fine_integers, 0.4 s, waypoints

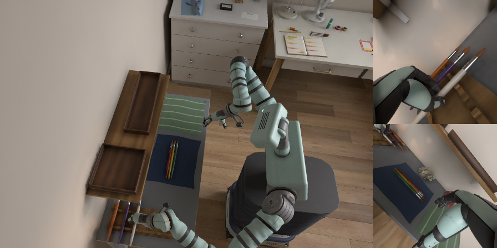R 428 -124 994, 0 0 -100, 100 0 0, 81, tips 13 -10 103, 18 89 104, 3 90 105. L 739 324 823, 32 0 -95, -95 2 -32, 7, tips 13 -29 104, 18 -49 105, 3 -49 106. Base. Camera 523 629 2111, 3 -55 -83, -99 -12 4
42850,-12397,99446,-22204,-22213,39,8060,1259,-1034,10330,1784,8898,10428,338,8962,10528,73934,32446,82291,-20254,20689,-3300,679,1297,-2927,10423,1803,-4851,10547,345,-4880,10553,0,0,0

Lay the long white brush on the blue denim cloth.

42849,-12397,99446,-22204,-22213,38,8060,1258,-1031,10331,1785,8895,10429,337,8960,10529,73882,32098,83591,-20249,20691,-3300,0,1372,-4005,10067,1747,-4174,10322,379,-4553,10393,-1,0,-5
